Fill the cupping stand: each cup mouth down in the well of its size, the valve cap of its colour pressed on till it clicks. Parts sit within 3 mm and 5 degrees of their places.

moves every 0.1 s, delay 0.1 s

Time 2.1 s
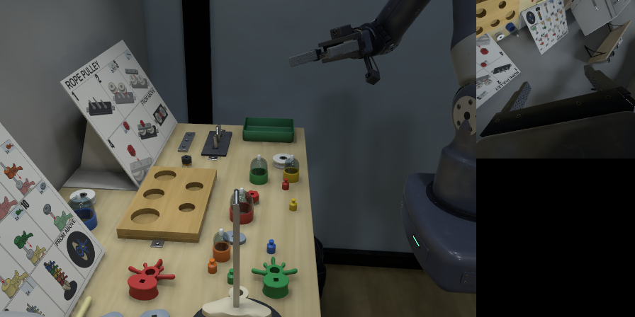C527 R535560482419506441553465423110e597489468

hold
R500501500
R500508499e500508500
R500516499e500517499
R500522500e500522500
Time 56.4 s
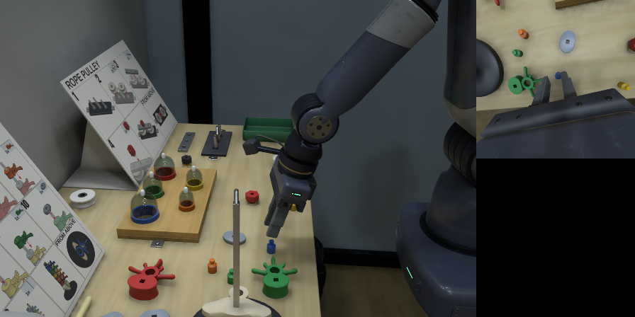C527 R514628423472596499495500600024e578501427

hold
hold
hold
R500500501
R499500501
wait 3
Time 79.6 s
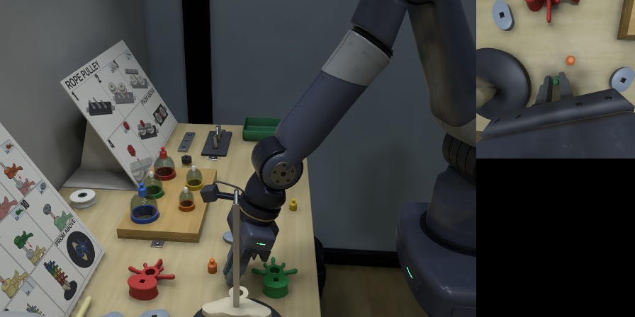C527 R496639403468594492478501598016e558512417

hold
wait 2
R500487501500501500500
R499473502500502500500
R495462509500505500500
R489457518500508500500
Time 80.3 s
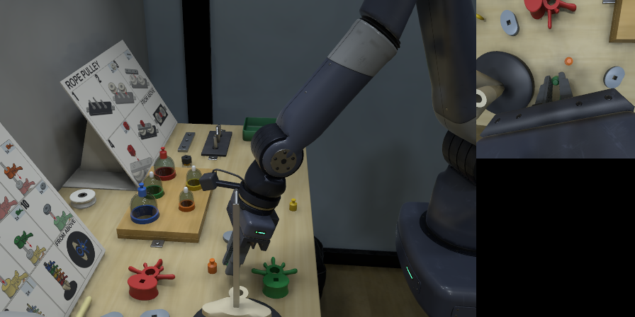C527 R495632403468594493480501598016e562509418

R481463530500509500500
R474473539501509500500
R470483545501509500500
R469490547500509500500
R468494548500510500500
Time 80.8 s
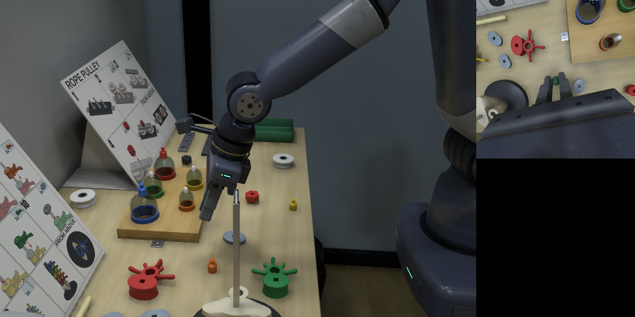C527 R482616422467595498497501600016e567506425

R468496547500510500500
R468496548501509501500
R469496548501509501500
R469496548500510501500
R469497547500510500500
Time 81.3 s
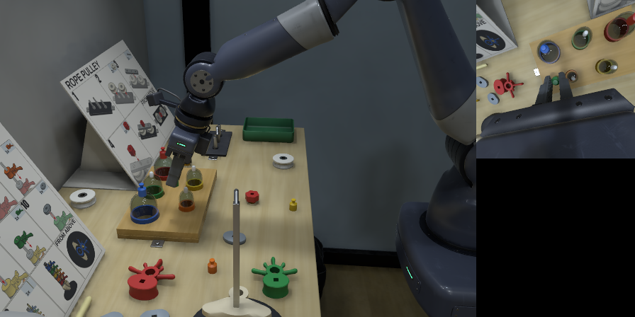C527 R465614447468595504514501599016e556513435

R472498542501508500500
R477501534501505501500
R484504525
R489507518500501500500
R495505509
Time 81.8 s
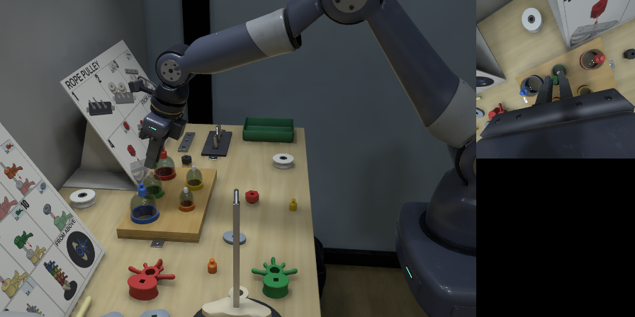C527 R451615466468595507524501597016e546523443

R499501503
hold
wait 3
R502499499
hold
R501499499
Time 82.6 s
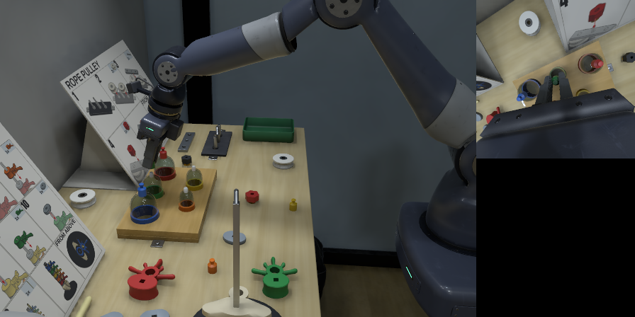C527 R451616467469595507525500597016e544525445

hold
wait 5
R501500500
R500502500
R500504500
R501504500
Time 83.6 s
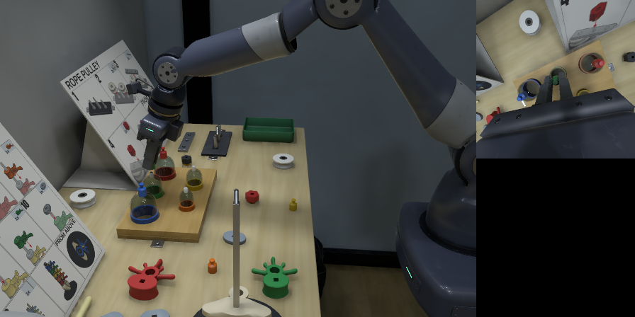C527 R450617467469595507525500597016e543526445

R501504500
R501505500
R501505500
R501505500
R501505500
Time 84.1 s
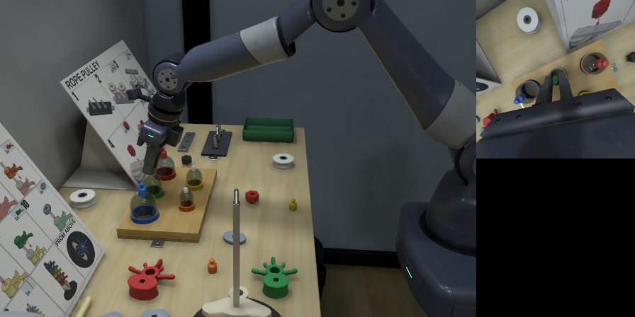C527 R450620467469595508525500597016e543527445

R501505500
R501505500
R501506500
hold
R500499500500500500500
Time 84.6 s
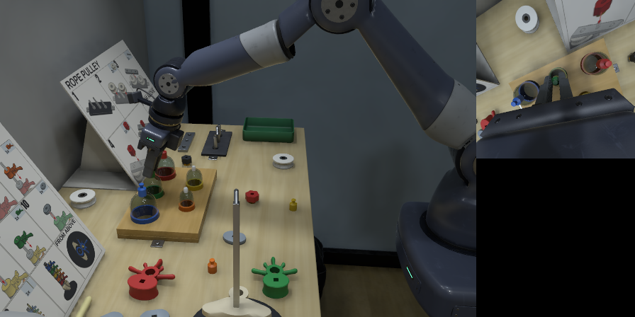C527 R450622467468594508525500597016e542527445

R501499500
hold
hold
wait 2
R501499500500500500515
R501499500500500500514
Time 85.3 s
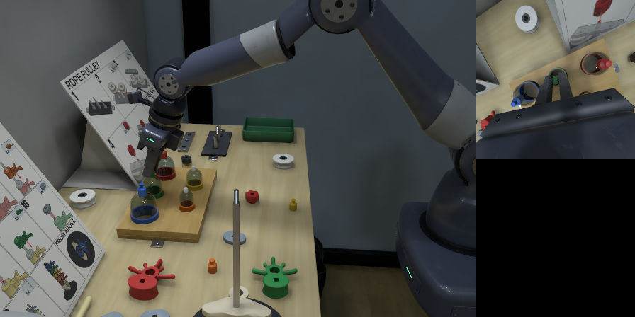C527 R450622467468594508525500597016e542527445

hold
hold
hold
hold
R508491500
R517484499500501500500
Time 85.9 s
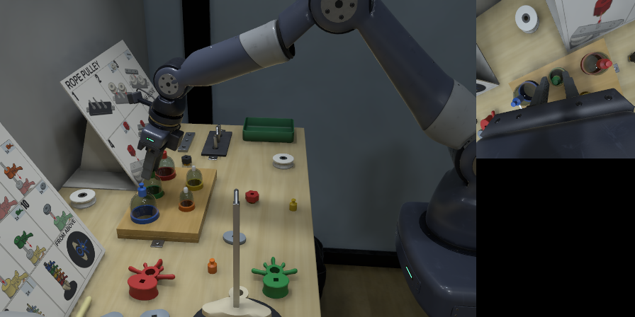C527 R450621467468595508525500597030e542527445

R532485497500502499500
R544492496499503498503
R552496496499503499500
R553499496500503499500
R554501495500503498500
